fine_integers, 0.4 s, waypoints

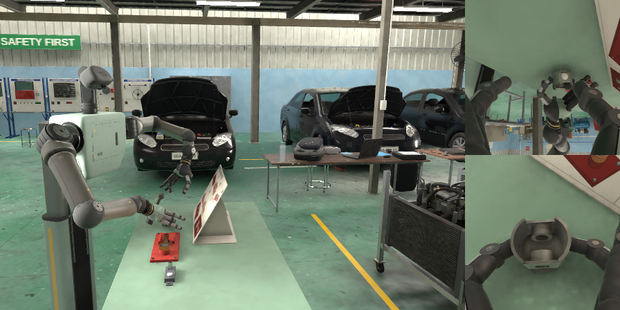R 321 184 33, 20 79 -58, 97 -25 0, 51, tips 0 -36 136, 23 90 140, 0 33 134, -23 90 140. L 283 367 129, -5 -55 -84, 98 -19 7, 73, tips 0 46 145, 23 -99 132, 0 -45 147, -23 -100 132. Base. Camera 1170 -1341 684, -31 93 -19, 95 32 0
32073,18440,3302,-18804,-14630,-9732,5091,0,-3585,13636,2303,8971,13958,0,3275,13445,-2303,8971,13958,28291,36673,12868,20807,16719,-5484,7317,0,4628,14485,2303,-9928,13211,0,-4459,14652,-2303,-9967,13179,0,0,0

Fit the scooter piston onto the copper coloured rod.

32685,17391,8164,-17053,-17698,-10434,3587,0,-1527,12863,2303,8856,13969,0,597,12344,-2303,8855,13969,28290,36681,12866,20805,16715,-5480,7322,0,4549,14495,2303,-10331,12810,0,-4466,14645,-2303,-10362,12784,-8,9,-2
